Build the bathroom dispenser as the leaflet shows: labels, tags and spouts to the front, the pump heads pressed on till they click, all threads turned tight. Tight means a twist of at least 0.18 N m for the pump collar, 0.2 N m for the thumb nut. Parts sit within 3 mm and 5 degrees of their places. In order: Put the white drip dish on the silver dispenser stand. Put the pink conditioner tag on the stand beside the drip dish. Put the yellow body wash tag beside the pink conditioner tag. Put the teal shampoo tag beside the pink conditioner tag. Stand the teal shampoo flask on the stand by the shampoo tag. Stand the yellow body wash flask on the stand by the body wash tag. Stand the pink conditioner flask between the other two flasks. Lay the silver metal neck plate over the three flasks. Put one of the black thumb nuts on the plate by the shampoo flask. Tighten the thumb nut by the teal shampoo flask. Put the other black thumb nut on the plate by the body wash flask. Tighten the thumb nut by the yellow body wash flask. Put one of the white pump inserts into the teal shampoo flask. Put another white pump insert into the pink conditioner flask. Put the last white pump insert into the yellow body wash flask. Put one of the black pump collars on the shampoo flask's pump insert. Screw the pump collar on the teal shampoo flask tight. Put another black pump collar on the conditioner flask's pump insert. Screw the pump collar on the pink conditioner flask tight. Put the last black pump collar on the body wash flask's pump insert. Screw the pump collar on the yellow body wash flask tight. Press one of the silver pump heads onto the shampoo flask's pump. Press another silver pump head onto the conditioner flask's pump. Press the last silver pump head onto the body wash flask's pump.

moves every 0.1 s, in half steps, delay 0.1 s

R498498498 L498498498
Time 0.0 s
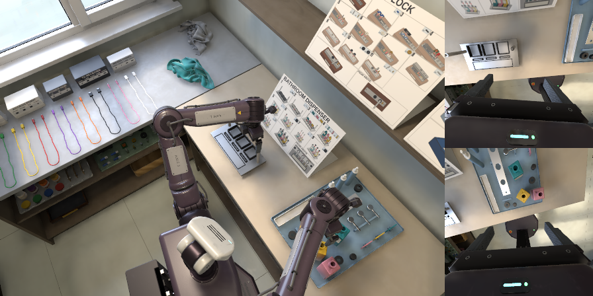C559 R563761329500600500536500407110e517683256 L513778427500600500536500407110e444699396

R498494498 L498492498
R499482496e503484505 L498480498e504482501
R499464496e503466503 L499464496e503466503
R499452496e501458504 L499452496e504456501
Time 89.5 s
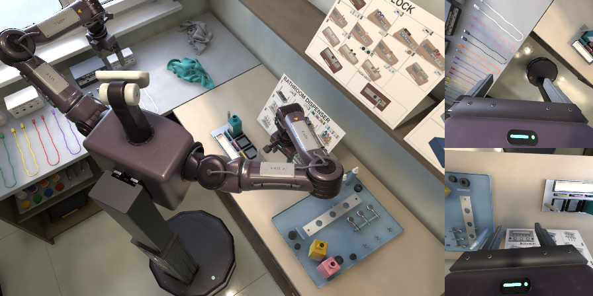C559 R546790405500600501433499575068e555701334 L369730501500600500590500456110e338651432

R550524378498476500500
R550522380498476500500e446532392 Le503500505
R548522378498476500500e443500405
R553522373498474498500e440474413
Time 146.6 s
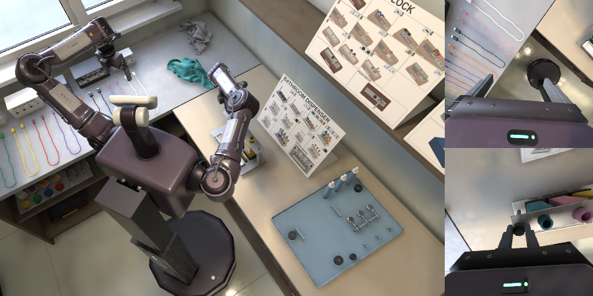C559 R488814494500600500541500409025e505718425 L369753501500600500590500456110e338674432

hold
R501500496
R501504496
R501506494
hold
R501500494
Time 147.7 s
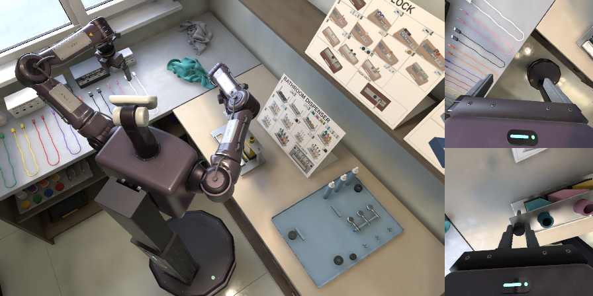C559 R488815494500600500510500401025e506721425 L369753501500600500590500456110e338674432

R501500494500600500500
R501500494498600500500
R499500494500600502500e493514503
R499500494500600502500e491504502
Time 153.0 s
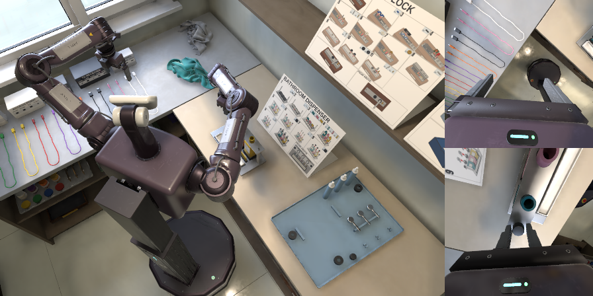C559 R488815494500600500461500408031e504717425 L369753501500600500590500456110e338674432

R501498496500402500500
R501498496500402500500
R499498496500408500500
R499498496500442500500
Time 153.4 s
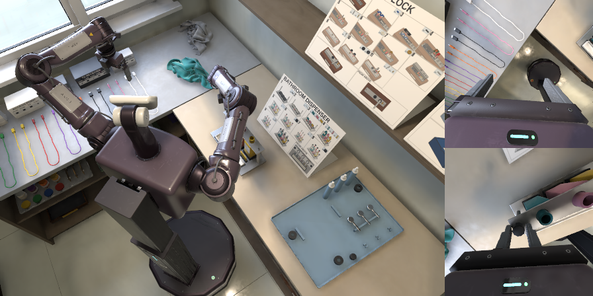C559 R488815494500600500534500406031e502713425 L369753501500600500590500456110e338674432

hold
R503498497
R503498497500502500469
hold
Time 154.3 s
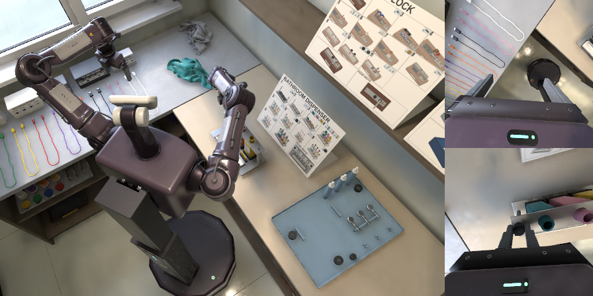C559 R488815494500600500541500409025e501712425 L369753501500600500590500456110e338674432

R501498496500586500500
R501498496502600500500
R501498494502598500500
R501498494500598500500
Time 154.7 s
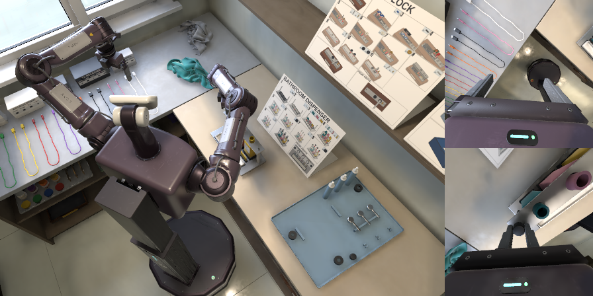C559 R488815494500600500472500404025e504717425 L369753502500600500590500456110e338674431

R501498494500600500500
R501498494502600500500
R501498494500600500500
R499498494500600500500
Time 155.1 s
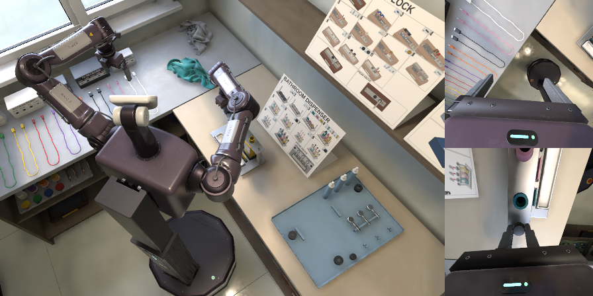C559 R488815495500600500413500451025e505723425 L369753501500600500590500456110e338674431

R500498492500598500500
R500498492500598500500e493506503
R500498492500600500500e489498502
R500498492500600500500e489500502
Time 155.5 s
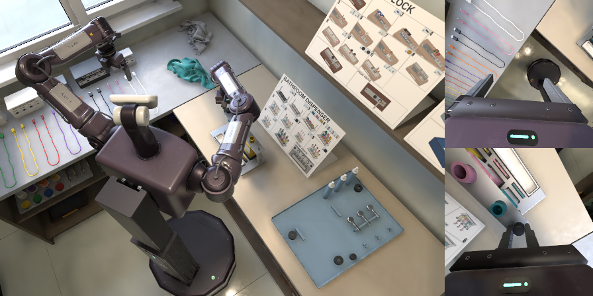C559 R488815495500600500403500526025e506724425 L369753501500600500590500456110e338673431

R500498492500600500500e491506502
R498498491500598500500e491506502
R497498493500598500500e489504504
R497498493500600500500e487504503
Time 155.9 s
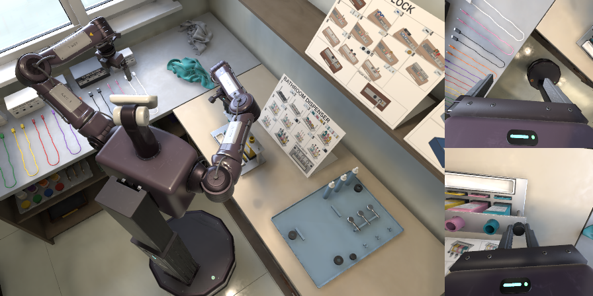C559 R488815495500600500449500586025e506724425 L369753501500600500590500456110e338674431

R497498493500600500500e489504504
R497498493500598500500e491506504
R497498493500598500500e491504504
R497498493500600500500e489498504
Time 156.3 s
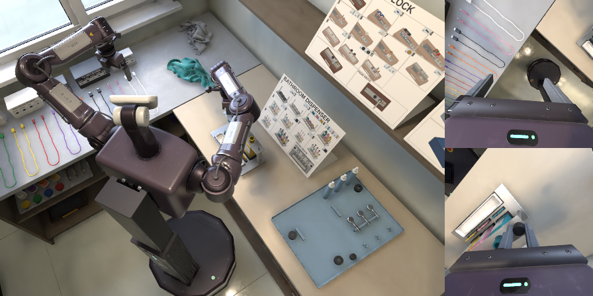C559 R488815494500600500523500597025e506725425 L369753501500600500590500456110e338674431

R497498495500600500500
R497498495500598500500e491504504
R497496495502598500500e491498502
R499496496502598500500e496504501
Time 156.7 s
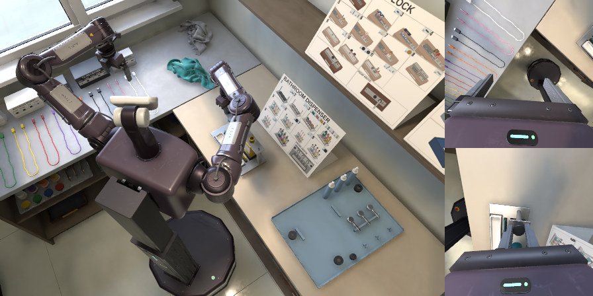C559 R488815494501600500584500554025e506725425 L369753501500600500590500456110e338673431

R499496496502592500510e494500501
R499496496500558500507
hold
R499496496502502500500
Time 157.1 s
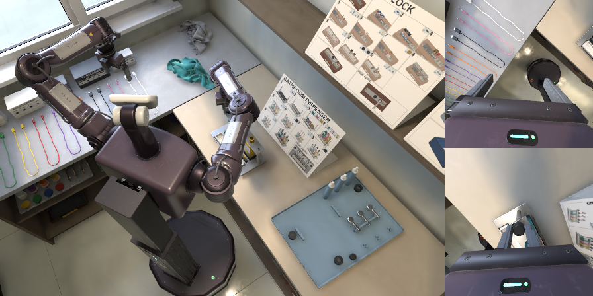C559 R488815494500600499599500512035e506725425 L369753501500600500590500456110e338673432

hold
R503500497
hold
hold
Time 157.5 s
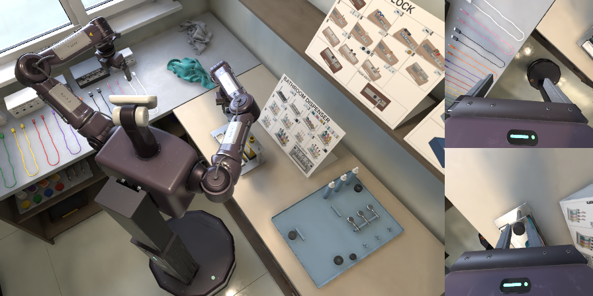C559 R488815494500600500599500512032e506724425 L369753501500600500590500456110e338673432

hold
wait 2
R501498496500458500500
R501498496500414500500
R501498496500400500500
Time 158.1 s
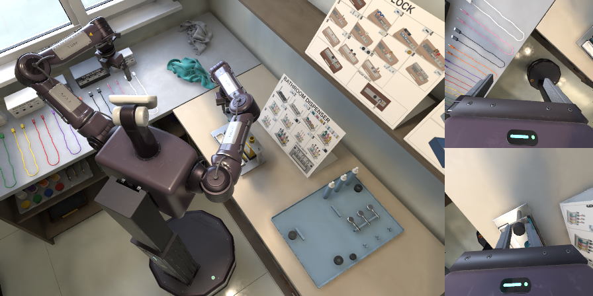C559 R488815494500600500594500534032e506723425 L369753501500600500590500456110e338673432

R501498496500400500500e483476502
R499498496500402500500
R501496496500402500500
R503498497500400500500e491496502
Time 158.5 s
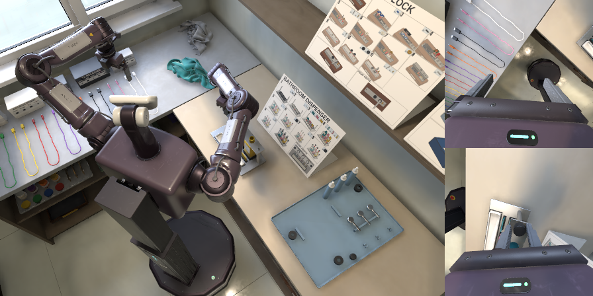C559 R488815494500600500543500590032e504717425 L369753501500600500590500456110e338674432

R501498496502400500500e498506502
R501500494500402500500e498506502
R501500496500402500500e493506503
R500498498500400500500e493504503
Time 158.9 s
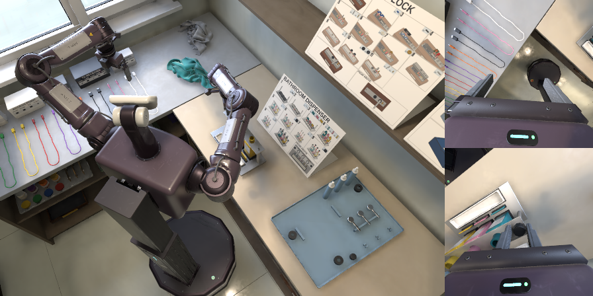C559 R488815494500600500468500595032e504717425 L369753501500600500590500456110e338674432

R501498496500400500500e493504503
R501498496500402500500e493504503
R501498496500402500500e493504503
R501498496500400500500e493504503
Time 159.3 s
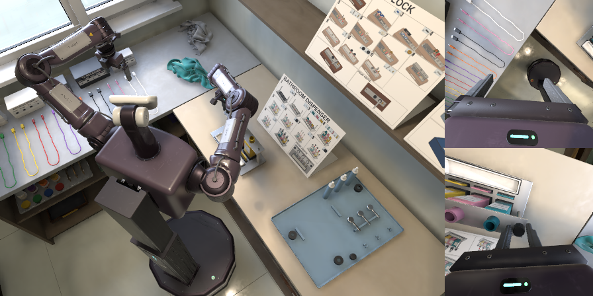C559 R488815494500600500411500546032e504717425 L369753501500600500590500456110e338674432

R501498496500400500500e493504503
R501498496500400500500e493506503
R501498496500400500500e493506503
R501500496500402500500e493504503
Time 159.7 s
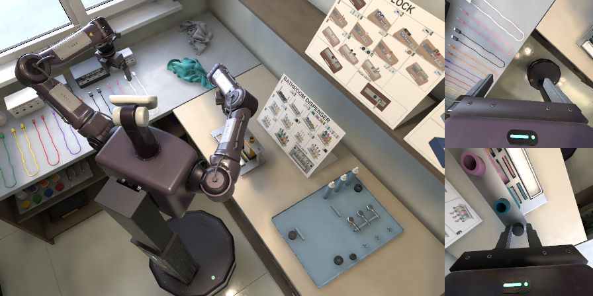C559 R488815494501600500404501471032e504717425 L369753501500600500590500456110e338674432

R503498497500402502500e493504503
R501498496500400502500e493504503
R501498496500400500500e493504503
R501500496500400500500e495508503
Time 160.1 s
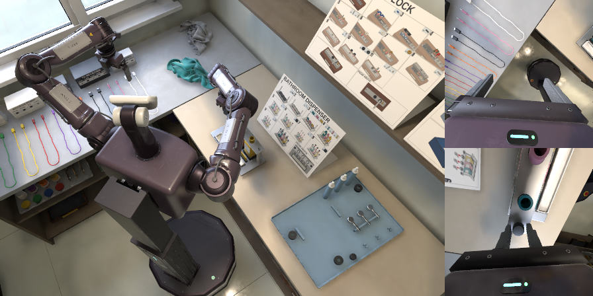C559 R488815494500600500452500412032e504717425 L369753501500600500590500456110e338674432

R501500496500400500500
R501498496500402500500
R501496496500408500500
R501498496500442500500
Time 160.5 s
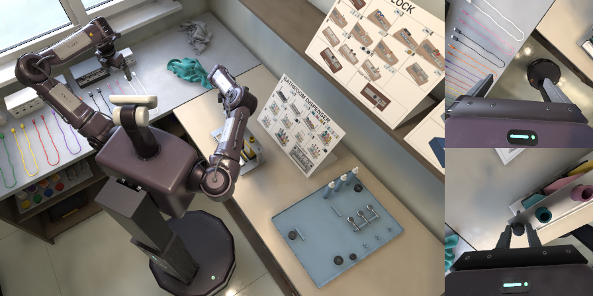C559 R488815494500600500526500403032e502713425 L369753501500600500590500456110e338673432

hold
hold
R501498496500500500469
hold
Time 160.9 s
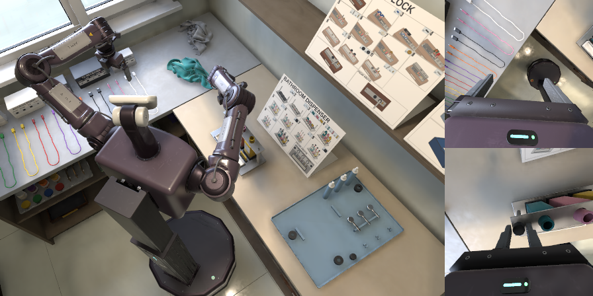C559 R488815494500600500542499409032e501713425 L369753501500600500590500456110e338673432

hold
hold
hold
hold
R501498496502544500500
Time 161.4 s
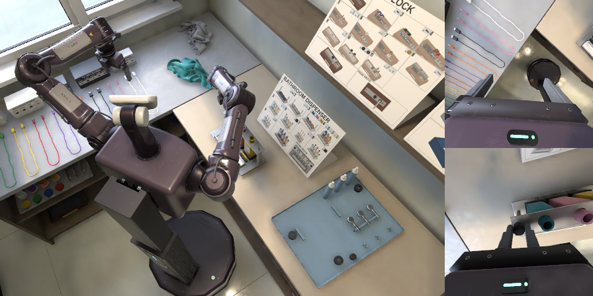C559 R488815494500600499542499409025e501713425 L369753501500600500590500456110e338673432

R501498496502586500500
R501498496502600500500
R501498494502600500500
R501498494502600500500
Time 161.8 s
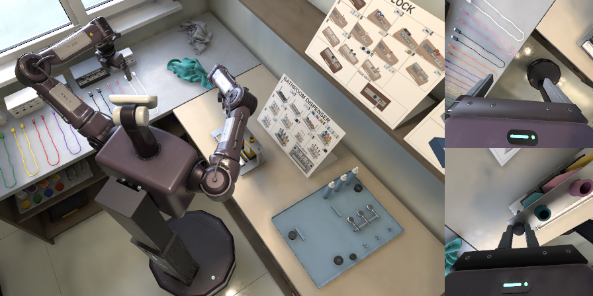C559 R488815494500600500481500402025e504718425 L369753501500600500590500456110e338673432

R501498494502600500500
R501498494500600500500
R499498494500598500500
R499498494500598500500
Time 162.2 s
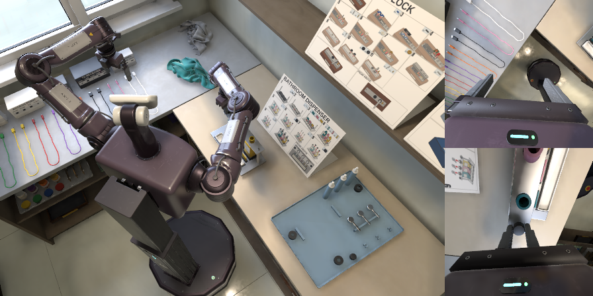C559 R488815495500600500418500443025e506723425 L369753501500600500590500456110e338673431

R500498492500600500500e494518501
R500498492500600500500e493504503
R500498492500600500500e491500502
R500498492500600500500e489500502
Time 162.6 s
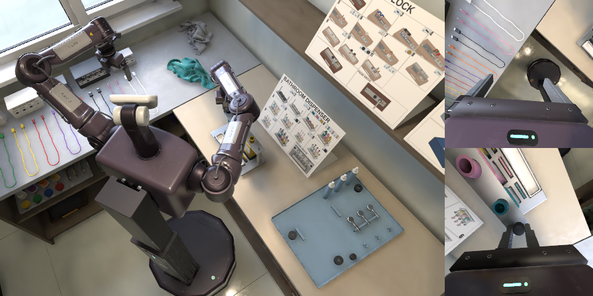C559 R488815495500600500401500516025e506724425 L369753502500600500590500456110e338674431

R499498494500598500500e489506504
R499498494500598500500e491508504
R497498493500600500500e491502504
R497498493500600500500
